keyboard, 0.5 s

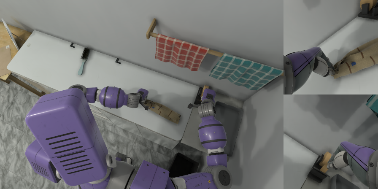R 286 1040 371, 8 98 17, 39 -19 90, 0, tips 14 40 126, 17 51 126, 4 47 126, -13 47 122. L -78 1123 393, -4 99 -10, -40 -10 -91, 0, tips 14 -39 125, 20 -50 126, 3 -48 125, -13 -47 121. Base. Camera 1965, -8 93 36, 100 8 0

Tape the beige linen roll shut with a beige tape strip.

R> r1 w1 k1
